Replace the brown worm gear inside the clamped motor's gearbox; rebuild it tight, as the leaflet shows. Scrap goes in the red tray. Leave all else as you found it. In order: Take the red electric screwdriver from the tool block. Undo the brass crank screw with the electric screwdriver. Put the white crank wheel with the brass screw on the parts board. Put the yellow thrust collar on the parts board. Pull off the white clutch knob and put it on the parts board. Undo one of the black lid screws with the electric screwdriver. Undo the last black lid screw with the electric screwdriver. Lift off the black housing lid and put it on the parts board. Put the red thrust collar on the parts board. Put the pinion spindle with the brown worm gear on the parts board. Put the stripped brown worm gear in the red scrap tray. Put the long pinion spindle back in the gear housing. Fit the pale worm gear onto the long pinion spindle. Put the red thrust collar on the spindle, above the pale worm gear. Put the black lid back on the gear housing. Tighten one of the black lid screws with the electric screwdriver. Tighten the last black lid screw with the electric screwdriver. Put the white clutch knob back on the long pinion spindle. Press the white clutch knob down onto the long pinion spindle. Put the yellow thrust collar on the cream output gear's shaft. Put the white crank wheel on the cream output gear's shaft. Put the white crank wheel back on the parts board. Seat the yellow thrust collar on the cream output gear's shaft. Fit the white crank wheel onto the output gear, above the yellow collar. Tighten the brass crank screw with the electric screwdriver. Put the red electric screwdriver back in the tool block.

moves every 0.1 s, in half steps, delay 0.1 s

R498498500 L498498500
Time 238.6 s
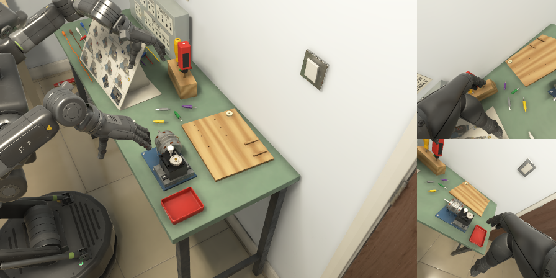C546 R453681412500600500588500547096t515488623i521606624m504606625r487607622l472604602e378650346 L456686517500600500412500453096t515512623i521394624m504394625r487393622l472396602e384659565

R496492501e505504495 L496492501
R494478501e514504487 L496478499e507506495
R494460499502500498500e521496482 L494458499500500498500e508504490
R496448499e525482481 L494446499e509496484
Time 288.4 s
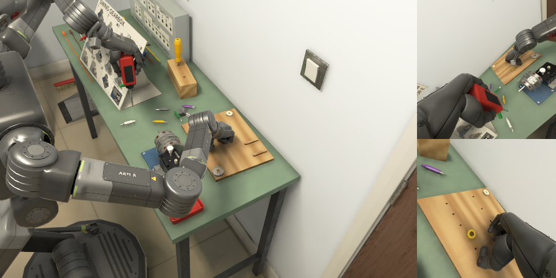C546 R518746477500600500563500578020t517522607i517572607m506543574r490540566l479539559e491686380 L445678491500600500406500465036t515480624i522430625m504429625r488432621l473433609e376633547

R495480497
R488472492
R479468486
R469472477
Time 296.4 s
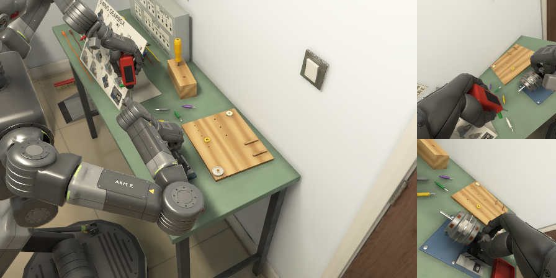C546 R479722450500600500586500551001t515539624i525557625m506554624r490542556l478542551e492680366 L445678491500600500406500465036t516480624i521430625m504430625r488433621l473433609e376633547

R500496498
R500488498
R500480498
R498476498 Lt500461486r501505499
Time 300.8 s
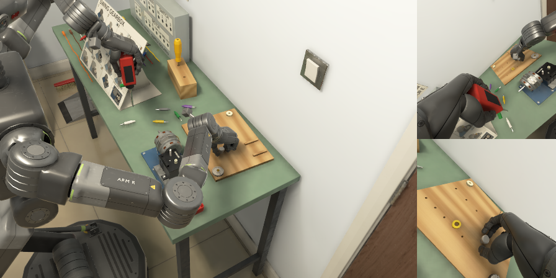C546 R522743467500600500576500565033t515525624i525574625m505572624r490541560l478540554e491685373 L445678491500600500406500465036t515480624i522430625m504429625r487432621l473433609e376633547

Rt501480499i499503501r500500502l500500502
Rt500496500r500500502
Rt499505501m500502501r500499502
Rt500508501i500498500l501500502
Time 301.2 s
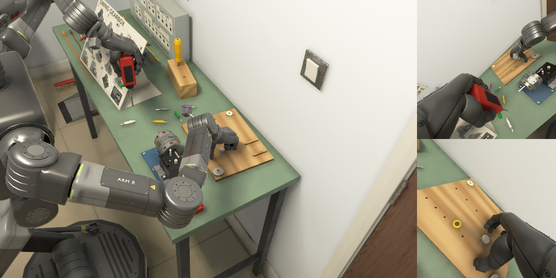C546 R522742467500600500576500565069t516501623i523586625m506583625r490541564l478540557e491685373 L445678491500600500406500465036t515480624i522430625m504429625r487432621l473433609e376633547

hold
Rm500502500
Rt500501500
Rm500502500
Rm500502500
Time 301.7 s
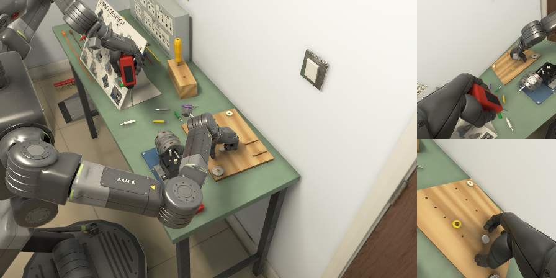C546 R522742467500600500576500565061t515509624i523584625m506585625r490540566l479540559e491685373 L445678491500600500406500465036t515480624i522430625m504429625r487432621l473433609e376633547

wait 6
R500492498m500500501 L504496491500502500500
R500482498e504486499 L514496477500504500500
R500464498e507478495 L529496458500508500500
R499448494502498500500e508474490 L540496442500510500500
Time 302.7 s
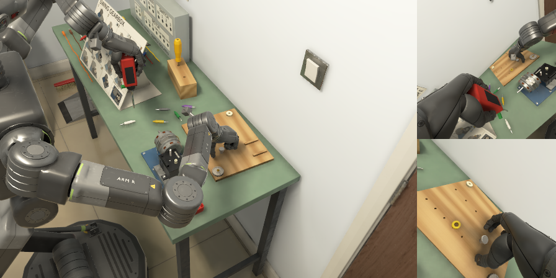C546 R522740467500600500576500565061t515509624i523584625m506585626r490540566l479540559e492684372 L447678488500600500406500466036t515480624i522430625m504429625r487432621l473433609e378633546

R498436480502496502500m500499499e507472474 L549496428500514500500
R498422460503496504500e506464454 L559494414500516498500
R499420439505494507500e502462433 L564496409500516498500
R498422425506490509500 L566496406498516498500
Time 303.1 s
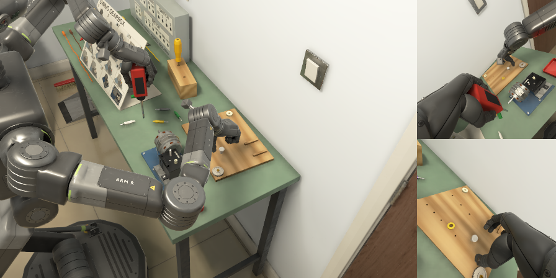C546 R522728462499600501575500567060t515509624i523584625m506584625r490540566l479540559e493678367 L458678474500600500403500476036t515480624i522430625m504429625r487433621l473433609e393630539

R498436413508486511500 L566496408498516498500
R498454403511482514500 L567498410498516498500
R498474394514478518500 L570506416500514498500e573504431
R498490391514478520500 L575514421500510498500e568508428
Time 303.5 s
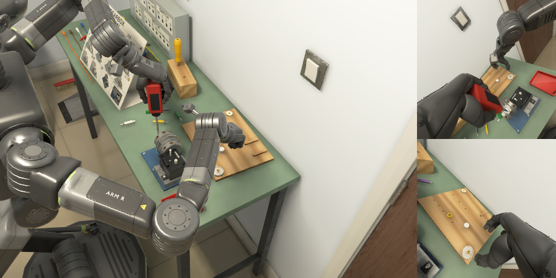C546 R522717444490599507567501574060t515509624i523584625m506584625r490540566l479540559e491672349 L472678456500600499401499486036t515480624i522430625m504429625r487433621l473433609e411629527

R498496394514478518500 L575522433500506498500e560514432
R498500403514478518500 L571528444e553518435
R498498425513480516500 L556532461
R498498447510484512500 L538536475
